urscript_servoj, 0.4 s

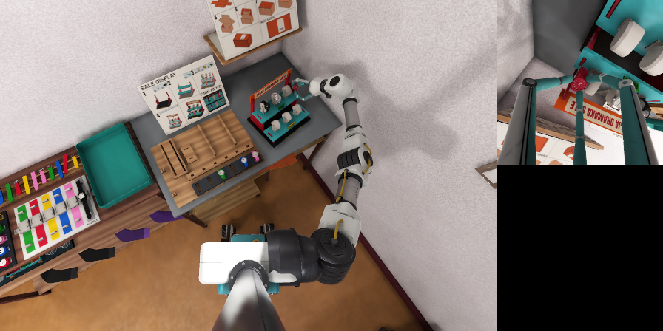R joints 61 32 -45 35 -89 54 33, 851 -271 183, 56 45 -69, -61 79 2, 30, tips 0 -22 199, 18 10 199, -19 10 199. Torso joints 456. Base. Camera 38 -10 1155, 36 0 -93, -2 -100 0
servoj([1.0615, 0.5665, -0.7845, 0.6151, -1.5490, 0.9484, 0.5807])
rq_move(212)
set_thumb([0.000, -0.022, 0.199])
set_index([0.018, 0.010, 0.199])
set_middle([-0.019, 0.010, 0.199])
set_torso([0.456])
set_base([0.000, 0.000, 0.0000])

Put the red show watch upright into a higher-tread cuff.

servoj([1.0631, 0.5520, -0.7873, 0.5987, -1.5537, 0.9312, 0.5837])
rq_move(234)
set_thumb([0.000, -0.011, 0.196])
set_index([0.010, 0.000, 0.196])
set_middle([-0.011, 0.000, 0.196])
set_base([0.000, 0.000, 0.0001])
